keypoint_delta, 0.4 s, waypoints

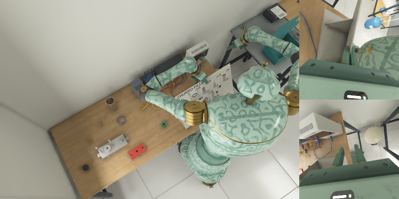R 481 1428 960, -43 89 16, 81 30 50, 32. L 281 1384 682, 59 79 -16, 47 -50 -73, 3. Base. Camera 1624, -5 92 38, 100 5 0

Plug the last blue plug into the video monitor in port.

R500500500 L493499512497503504501498497 B500500500
